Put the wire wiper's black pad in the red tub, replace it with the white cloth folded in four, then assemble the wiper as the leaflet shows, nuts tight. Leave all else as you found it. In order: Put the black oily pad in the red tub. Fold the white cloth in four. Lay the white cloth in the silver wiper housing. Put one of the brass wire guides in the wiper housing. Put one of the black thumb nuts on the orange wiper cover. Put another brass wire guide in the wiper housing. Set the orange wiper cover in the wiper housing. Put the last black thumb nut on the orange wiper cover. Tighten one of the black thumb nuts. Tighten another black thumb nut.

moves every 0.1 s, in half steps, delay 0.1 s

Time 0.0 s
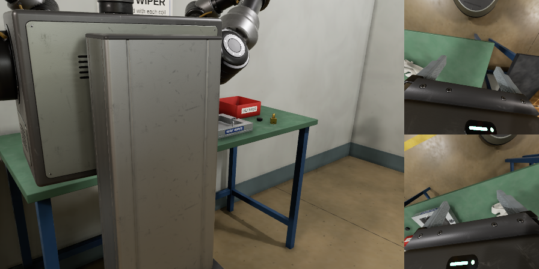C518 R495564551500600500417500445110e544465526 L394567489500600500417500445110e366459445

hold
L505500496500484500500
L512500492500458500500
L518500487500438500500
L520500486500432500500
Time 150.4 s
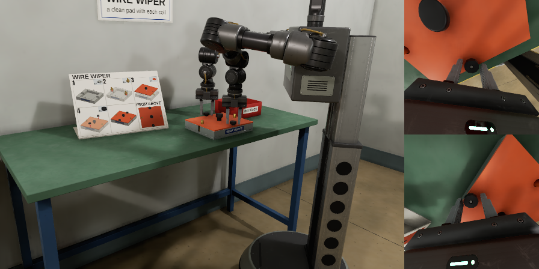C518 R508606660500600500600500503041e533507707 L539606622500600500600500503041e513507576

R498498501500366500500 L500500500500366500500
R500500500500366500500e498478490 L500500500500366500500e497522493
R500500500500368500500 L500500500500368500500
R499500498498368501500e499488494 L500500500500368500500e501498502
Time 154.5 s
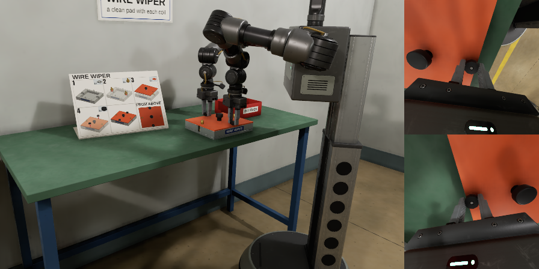C518 R508607661500600500556500417029e533513709 L539606623500600500556500417029e516500579

R500500496500508500500
L498500496500500500500
hold
R500500496500498500512 L498500496500498500512
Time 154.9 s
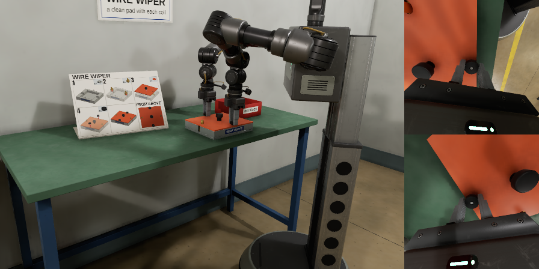C518 R508607661500600500540500408029e533513710 L539606623500600500540500409029e516500579

R500500496500494500500 L498500496500494500500
R501498497500468500500 L498500496500468500500
R500498500500424500500 L499498498500422500500
R500498500500386500500e498480496 L500498500500386500500
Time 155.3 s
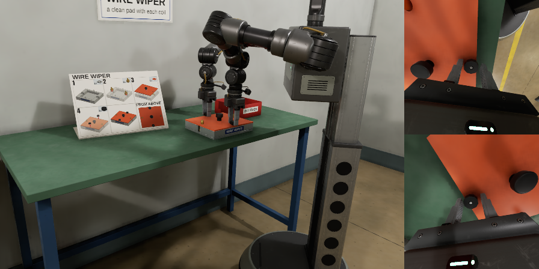C518 R508607660500600500546500411041e533513709 L539606622500600500546500411041e515501578

R500500500500368500500 L501500502500370500500
R500500500500366500500 L500500500500368500500
R498500501500368500500e498476490 L502502499500366500500
R498500501500366500500 L500500500498366501500
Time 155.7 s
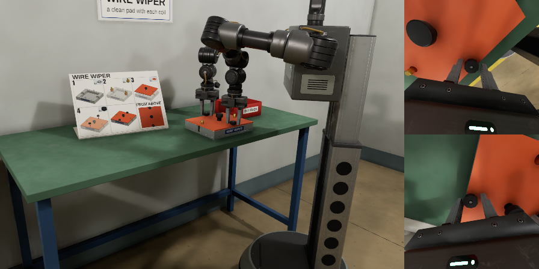C518 R508607660500600500596500470041e533510708 L539606622500600500595500470041e513506576

R500500500500366500500 L500500500498366501500
R500500500500368500500 L500500500500368500500
R501498502500368500500e498478492 L500500500500366500500
R500498500500368500500 L502500499500368500500e499510498
